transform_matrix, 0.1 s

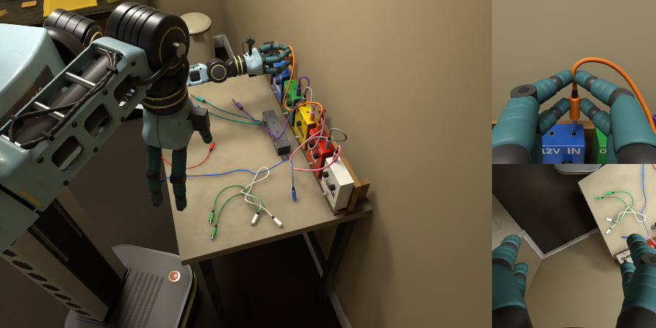R 411 -30 445, 0 0 -100, 0 100 0, 112, tips 19 -66 131, 19 66 131, -19 66 131, -19 -66 131. L 475 622 205, 88 48 2, 48 -88 -1, 0, tips 18 7 132, 19 -8 132, -19 -11 131, -19 13 131. Base. Camera 604 -349 888, -17 60 -78, 97 23 -4
right matrix: -1.000 0.000 -0.002 0.411 0.000 1.000 -0.002 -0.030 0.002 -0.002 -1.000 0.445; gripper: 0.112; thumb: 0.019 -0.066 0.131; index: 0.019 0.066 0.131; middle: -0.019 0.066 0.131; ring: -0.019 -0.066 0.131
left matrix: -0.016 0.480 0.877 0.475 -0.016 -0.877 0.479 0.622 1.000 -0.006 0.021 0.205; gripper: 0.000; thumb: 0.018 0.007 0.132; index: 0.019 -0.008 0.132; middle: -0.019 -0.011 0.131; ring: -0.019 0.013 0.131
base: 0.000 0.000 0.000

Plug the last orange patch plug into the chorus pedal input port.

right matrix: -1.000 0.000 -0.002 0.411 0.000 1.000 -0.001 -0.031 0.002 -0.001 -1.000 0.445
left matrix: -0.014 0.479 0.877 0.475 -0.016 -0.878 0.479 0.622 1.000 -0.007 0.020 0.192; thumb: 0.018 -0.021 0.113; index: 0.019 0.031 0.103; middle: -0.019 0.025 0.105; ring: -0.019 -0.024 0.105
